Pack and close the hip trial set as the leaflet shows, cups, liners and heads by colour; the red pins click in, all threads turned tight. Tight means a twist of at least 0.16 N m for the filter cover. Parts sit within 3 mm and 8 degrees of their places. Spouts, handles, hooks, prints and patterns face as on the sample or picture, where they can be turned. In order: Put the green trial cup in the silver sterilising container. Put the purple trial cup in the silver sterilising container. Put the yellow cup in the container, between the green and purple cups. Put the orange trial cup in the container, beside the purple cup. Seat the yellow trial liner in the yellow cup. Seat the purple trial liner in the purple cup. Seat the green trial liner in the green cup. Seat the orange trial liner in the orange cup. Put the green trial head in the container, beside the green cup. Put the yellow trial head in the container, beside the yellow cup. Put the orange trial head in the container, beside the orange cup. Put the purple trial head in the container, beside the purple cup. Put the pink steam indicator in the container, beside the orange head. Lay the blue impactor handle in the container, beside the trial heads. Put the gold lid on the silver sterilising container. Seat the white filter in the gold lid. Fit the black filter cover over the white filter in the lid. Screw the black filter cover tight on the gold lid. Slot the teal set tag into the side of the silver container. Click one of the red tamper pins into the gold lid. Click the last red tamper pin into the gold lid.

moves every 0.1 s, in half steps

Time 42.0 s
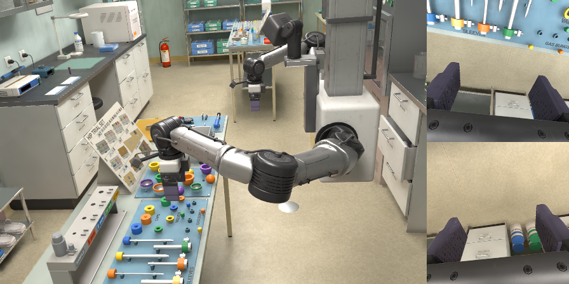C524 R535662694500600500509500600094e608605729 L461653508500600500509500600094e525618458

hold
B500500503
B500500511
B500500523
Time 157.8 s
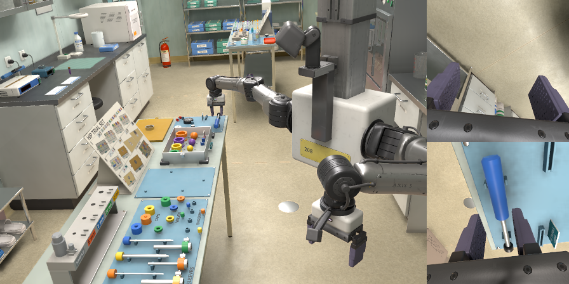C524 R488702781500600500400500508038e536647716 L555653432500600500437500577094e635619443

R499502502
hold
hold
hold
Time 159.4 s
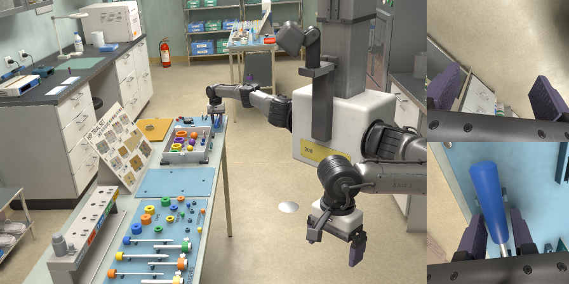C524 R487713782500600500400500508030e531655714 L555653432500600500437500577094e635619443

hold
R500500500
hold
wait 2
R500480500
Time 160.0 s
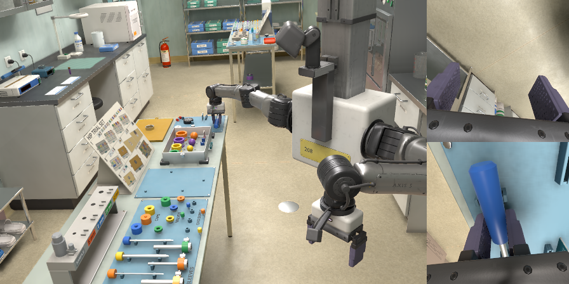C524 R487713782500600500400500508023e531655714 L555653432500600500437500577094e635619443

R498456496
R493434477
R487426452
R484436421
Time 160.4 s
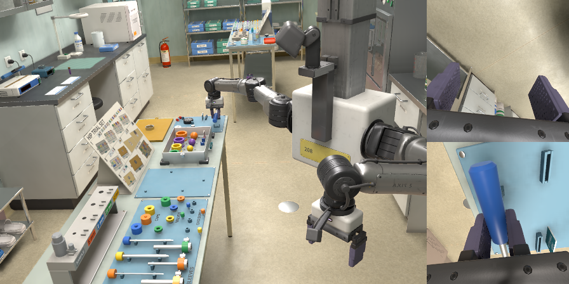C524 R486702777500600501400500508023e541647716 L555653432500600500437500577094e635619443

R479456399
R474476388
R473486384
R473494384
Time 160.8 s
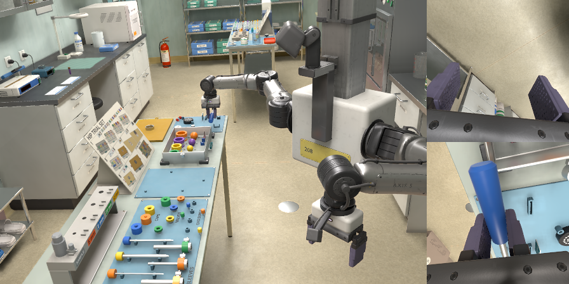C524 R481695755500600501400500508023e553641718 L555653432500600500437500577094e635619443

R474498385
R473500386
R473500384
R473500384
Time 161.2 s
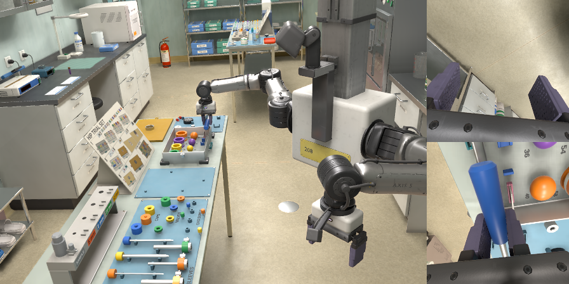C524 R476695732500600501400500508023e556640718 L555653432500600500437500577094e635619443

R473502384
R471504385
R471508385
R474514392
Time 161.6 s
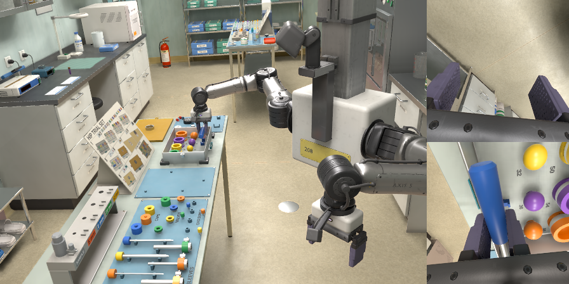C524 R470696708500600501400500508023e551638717 L555653432500600500437500577094e635619443

R478522409
R486536440e473516499
R494546472
R499540494
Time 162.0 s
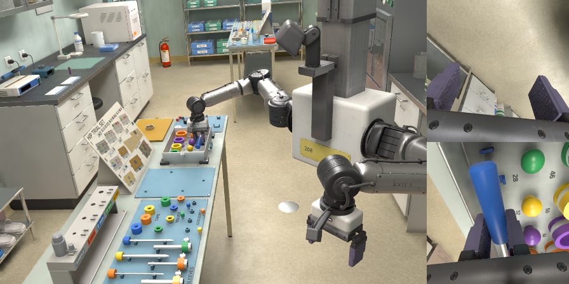C524 R467703695500600500400500508023e544640717 L555653432500600500437500577094e635618442

R499528502
R499512502
hold
hold
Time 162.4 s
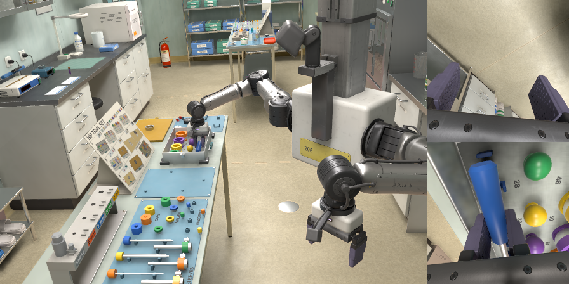C524 R467706695500600500400500508023e543641717 L555653432500600500437500577094e635618442

hold
hold
R500508503
R500518503
R500522503
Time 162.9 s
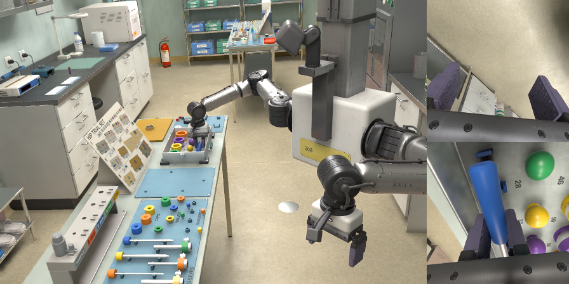C524 R467708695500600500400500509023e543641717 L555653432500600500437500577094e635618442

R500522500
R500518500
R498514499
hold
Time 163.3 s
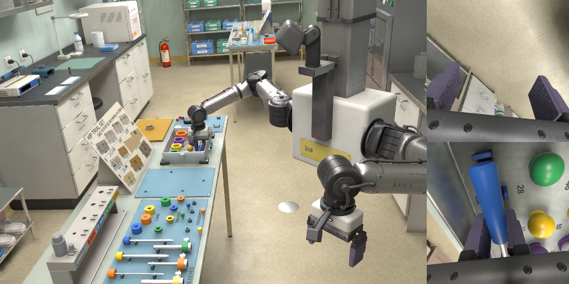C524 R467712695500600500400500508023e542641717 L555653432500600500437500577094e635618442

hold
hold
hold
hold
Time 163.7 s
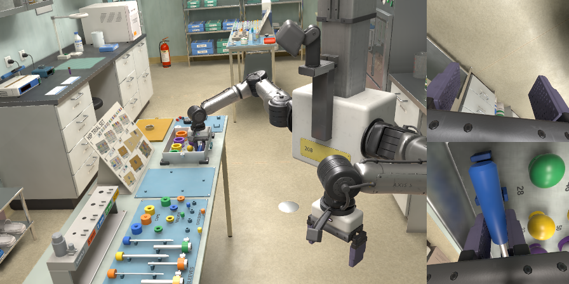C524 R467712695500600500400500508023e542642717 L555653432500600500437500577094e635618442

hold
R500500500500500500510
R500500500500500500509
hold
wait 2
